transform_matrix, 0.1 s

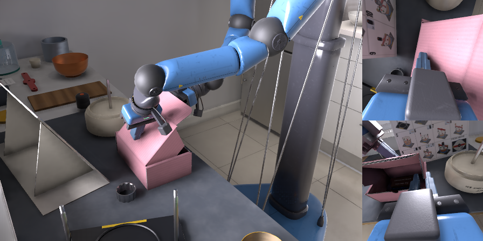R 500 -93 920, 97 -1 -25, 0 -100 2, 19. L 624 3 920, 2 -47 -88, -100 -3 0, 0. Base. Camera 959 777 1421, -47 -74 -48, -84 54 -1
right matrix: 0.251 -0.001 0.968 0.500 0.018 -1.000 -0.005 -0.093 0.968 0.019 -0.251 0.920; gripper: 0.019
left matrix: 0.021 -1.000 0.016 0.624 -0.881 -0.026 -0.472 0.003 0.472 -0.004 -0.882 0.920; gripper: 0.000
base: 0.000 0.000 0.000

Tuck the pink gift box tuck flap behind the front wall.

right matrix: 0.311 -0.004 0.950 0.466 0.009 -1.000 -0.008 -0.085 0.950 0.011 -0.311 0.932
left matrix: 0.022 -1.000 0.015 0.624 -0.882 -0.026 -0.471 0.003 0.472 -0.003 -0.882 0.919
